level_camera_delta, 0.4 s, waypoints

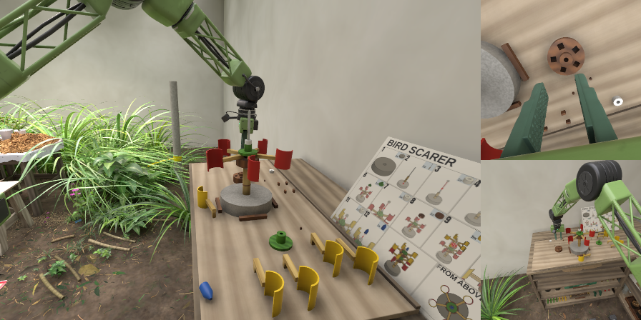R 20 273 909, -4 100 0, -5 0 100, 35. Base. Camera 413, 1 32 95, 100 -3 0

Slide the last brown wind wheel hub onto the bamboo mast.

R496581510500499495500 B500500500
